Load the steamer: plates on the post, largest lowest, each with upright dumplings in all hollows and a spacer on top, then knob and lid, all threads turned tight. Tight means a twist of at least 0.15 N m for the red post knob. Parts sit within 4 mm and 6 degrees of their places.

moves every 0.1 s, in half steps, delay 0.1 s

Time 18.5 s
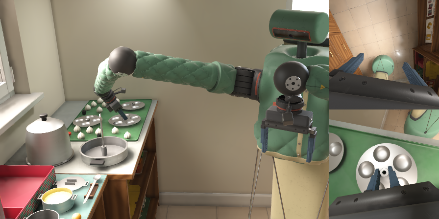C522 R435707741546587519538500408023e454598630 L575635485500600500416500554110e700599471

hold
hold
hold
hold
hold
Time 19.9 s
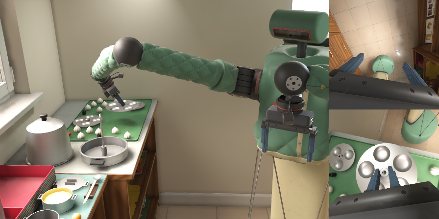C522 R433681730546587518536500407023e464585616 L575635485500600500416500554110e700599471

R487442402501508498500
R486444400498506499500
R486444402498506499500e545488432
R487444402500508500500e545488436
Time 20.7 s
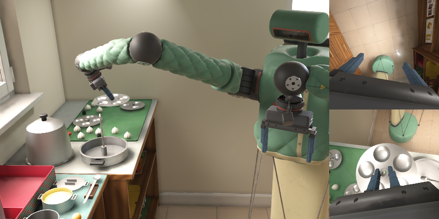C522 R427659688548587514526501403023e483578590 L575635485500600500416500554110e700598471

R491466436499504502500e529502464
R494476455e519504473
R497484469500502500500e512506481
R500490483e505508487
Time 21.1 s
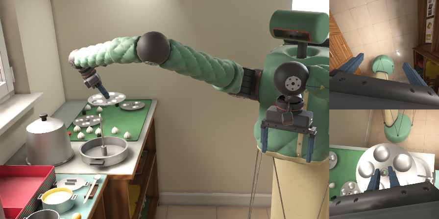C522 R425653675548587512524501403023e488577585 L575635485500600500416500554110e699598471

R501492492
hold
hold
hold
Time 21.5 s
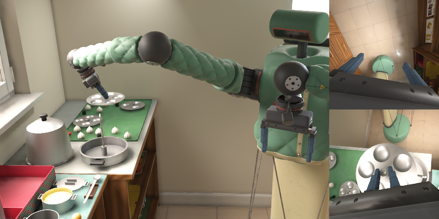C522 R424652673549587512524501403023e488577585 L575635485500600500416500554110e700598471

hold
R504496501
hold
hold
R504496501
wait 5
R501496492
R500496478
R498496456
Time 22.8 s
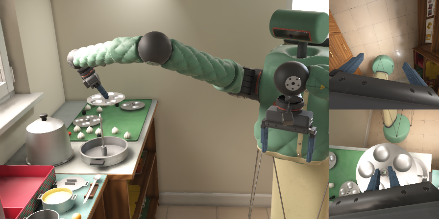C522 R424652672548587512523501403023e489577584 L575635485500600500416500554110e700598471

R497498436498500499500
R497500421e526516463
R496500419e527514464
R496498425e525516465
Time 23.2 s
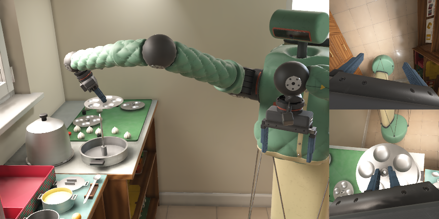C522 R423653656549586512523500403023e495579577 L575635485500600500416500554110e699598471

R496498436e518518471
R497498449500502500500e513516477
R498498462
R500496474
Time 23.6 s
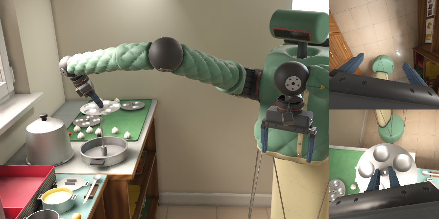C522 R422654646549586512523500403023e499580572 L575635485500600500416500554110e699598471

R502496484498500499500
R503502493
R503508499
R501512503
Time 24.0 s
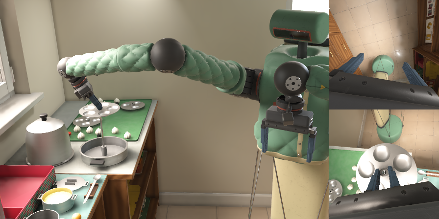C522 R422655642549586511523499403023e499581571 L575635485500600500416500554110e700598471

R501512503
R502514501
R502518501
R502532501
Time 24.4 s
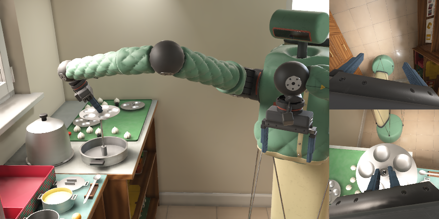C522 R422658642549586511523499403023e498584571 L575635485500600500416500554110e700598471

R502550501e488532493
R502566501e487540490
R504578501e482548491
R501582503e482552491
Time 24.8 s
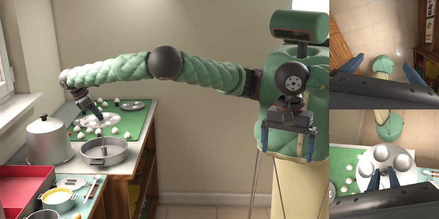C522 R422673642549586511523499403023e495590570 L575635485500600500416500554110e699598471

R501580503e481552493
R502574501e481554493
R504562501e486546492
R504546501e490538494
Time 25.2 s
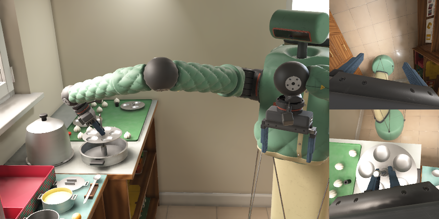C522 R422687642550586511523499403023e492599569 L575635485500600500416500554110e700598471

R502534501e493530495
R502520501e495522496
R502512501500500500513e497516497
hold
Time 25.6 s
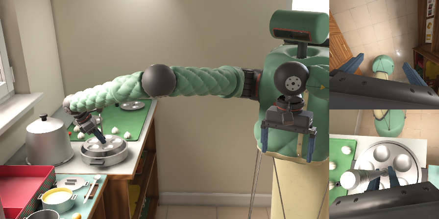C522 R422695642549586511523499403023e491602569 L575635485500600500416500554110e700598471

R502500501
hold
hold
hold
R496488500
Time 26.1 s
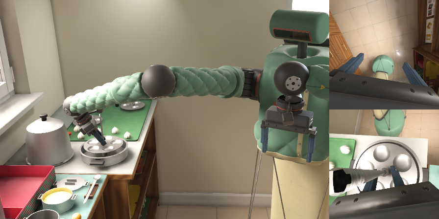C522 R422695642550586511523499403036e490602569 L575635485500600500416500554110e700598471

R488474497
R476454495
R466432493499500502512
R466410493498498506500e504464510
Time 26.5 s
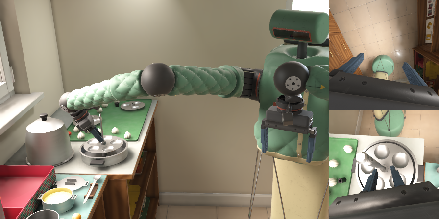C522 R417687641549586511523499403036e490599571 L575635485500600500416500554110e699598471

R476396495498498510500e514452508
R488386497497496512500e527444502
R497388501497496514500e532444502
R508392512496496516500e533442503
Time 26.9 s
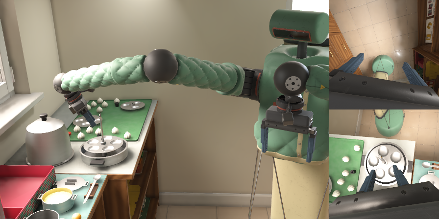C522 R413665640542590510525499403048e495586573 L575635485500600500416500554110e700598471

R519406527496496516500e533446503
R534432550494496515500
R548454569494494515500
R557482583497494514500e519468506
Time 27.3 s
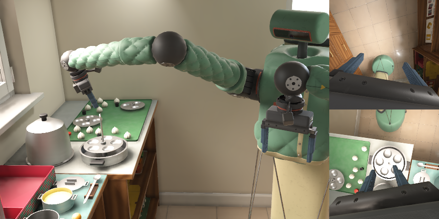C522 R419650650531595507528498404048e502573574 L575635485500600500416500554110e699598471

R559506584497496512500e512476509
R556536581497496514500e503486510
R550562574496496516500e491496512
R542582562495496517500e484504509
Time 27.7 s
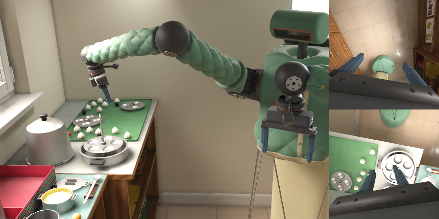C522 R431657666521598505532499405048e503567578 L575635485500600500416500554110e699598471

R534592550496496516500e477512510
R533598548497494514500e470514516
R532596545497494514500e467514523
R532592545497496514500e463510528
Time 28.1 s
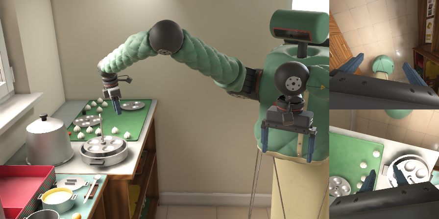C522 R437677676510599503535499406048e497568584 L575635485500600500416500554110e699598471

R530588544497498514500e461510534
R526574536497498512500e462508535
R521558528498496510500
R515540521
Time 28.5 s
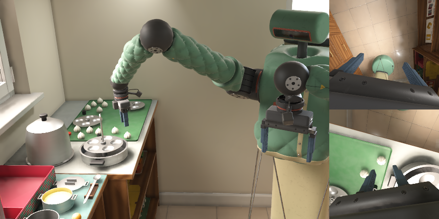C522 R442694684502600501537500407048e489568593 L575635485500600500416500554110e699598471

R512528513499500504500
R508512507499500504500
R505504504
hold
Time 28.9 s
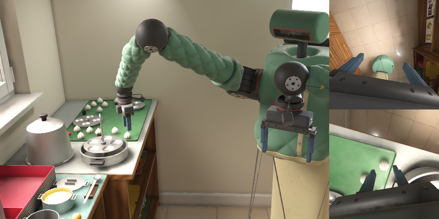C522 R443699686499600500538500407048e486568596 L575635485500600500416500554110e699598471

hold
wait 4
R500496500
hold
hold
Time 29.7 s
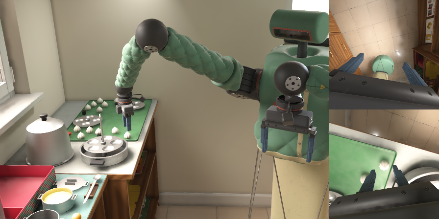C522 R443699686500600500538500407048e486568596 L575635485500600500416500554110e699598471

hold
R503504499
R503512499
R500526500
R496534500
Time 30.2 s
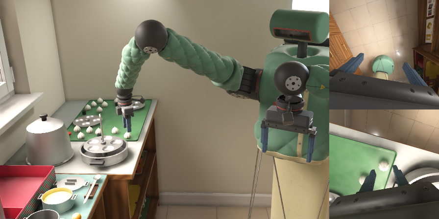C522 R443702686499600500538500407048e484570596 L575635485500600500416500554110e699598471

R497536501
R502530501500500500497
R504520501e491514501
R503510499
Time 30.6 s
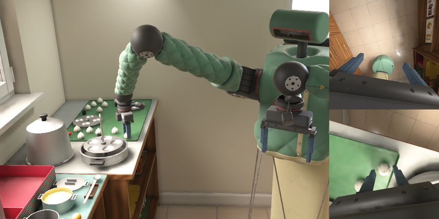C522 R442709686500600500538500407045e481573598 L575635485500600500416500554110e699598471

R503504499500500500497
hold
hold
R501496503500500500497
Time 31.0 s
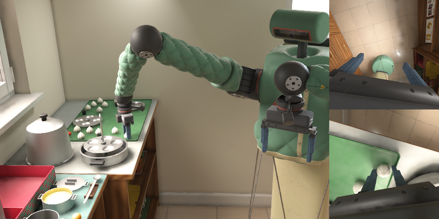C522 R442710685500600500538500407039e480574598 L575635485500600500416500554110e699598471

hold
R504496501500500500497
hold
R502496501499500502497
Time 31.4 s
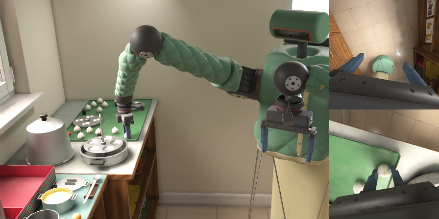C522 R442710686500600500538500407036e480574598 L575635485500600500416500554110e699598471

R502496501
hold
hold
R502496501500500500497
R502496501500500500496
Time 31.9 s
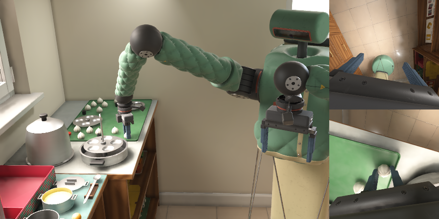C522 R442710686500600500538500407033e480573599 L575635485500600500416500554110e699598471

hold
hold
R504486501
R504472501
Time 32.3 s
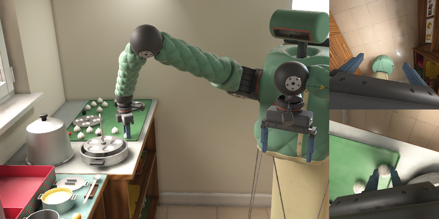C522 R442708686500600500538500407030e481573598 L575635485500600500416500554110e699598471

R503448499
R503428499
R502406501
R502394501e551464471
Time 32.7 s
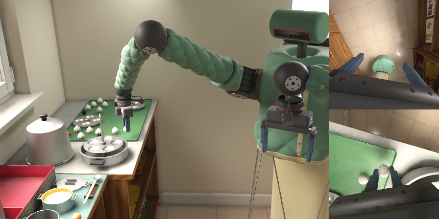C522 R442693686499600500538500407030e487567595 L575635485500600500416500554110e700598471

R502386501e554462472
R502388501e554468472
R499390497e552474471
R494394489e551478469
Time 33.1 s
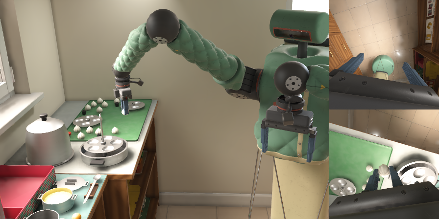C522 R442669685499600500538500407030e499558591 L575635485500600500416500554110e699599471

R485406473
R475426454
R462450433
R451470418e531526450
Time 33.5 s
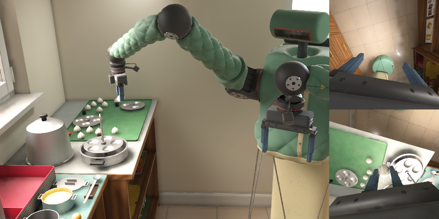C522 R437656676499600500538500407030e508556583 L575635485500600500416500554110e699598471

R448488410e524530451
R448494408e519534454
R447496406e516538455
R447498408e512540460
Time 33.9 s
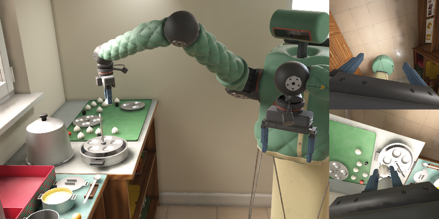C522 R424655654500600501538500407030e513562575 L575635485500600500416500554110e699598471

R448498410e508538464
R450498415e504538467
R461498431e503532475
R468496444e501526481
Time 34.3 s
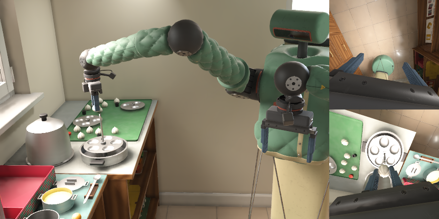C522 R415655638500600501538501407030e515567569 L575635485500600500416500554110e699598471

R479496461
R486496475
R492498488
R496498494
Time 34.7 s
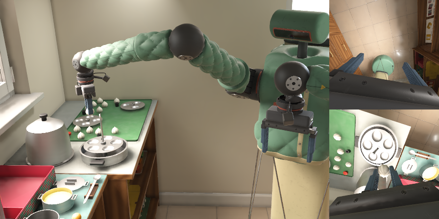C522 R411655632500600500538500407030e515569567 L575635485500600500416500554110e699598471

R500498500
hold
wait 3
R500498504
hold
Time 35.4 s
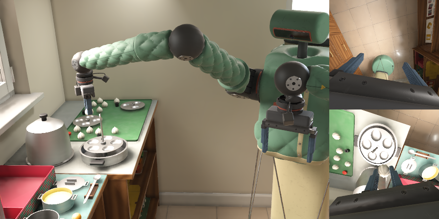C522 R411655632500600500538500407030e515569567 L575635485500600500416500554110e699598471

hold
hold
R502506501
R501520503
R499542502
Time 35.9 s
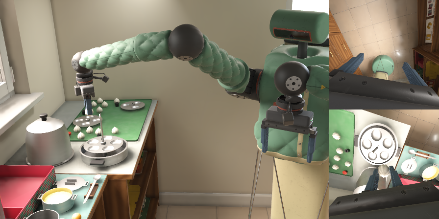C522 R411657632500600500538500407030e514570567 L575635485500600500416500554110e699598471

R499560502499500497500e477534493
R499580502e471542493
R501594503e470550490
R501598503e471556486
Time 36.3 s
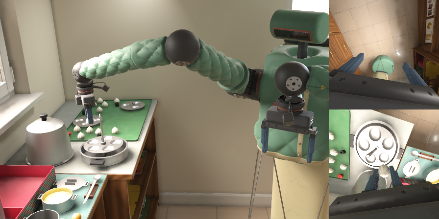C522 R411671632501600500538499407030e509577566 L575635485500600500416500554110e699598471

R501592503e472554489
R501578503e477550488
R502564501e480544490
R502544501e486534492
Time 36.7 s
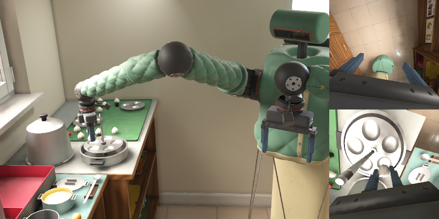C522 R411690632501600500538499407030e504585565 L575635485500600500416500554110e700598471

R502528501
R504518501
R503514503499500502515
R501506503
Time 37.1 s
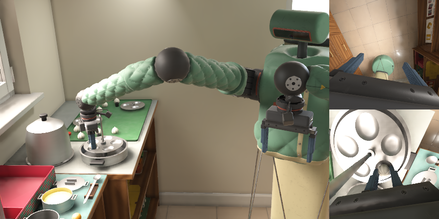C522 R411696632501600500538499407030e502588565 L575635485500600500416500554110e700598471

R500500500500500500500
R502496501
hold
hold
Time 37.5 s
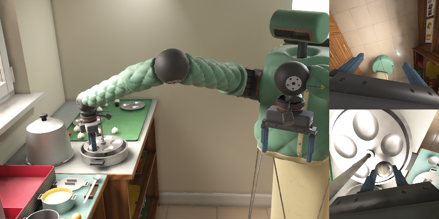C522 R411697632500600500538500407045e502588565 L575635485500600500416500554110e699598471

hold
R502486501
R502470501
R500444500
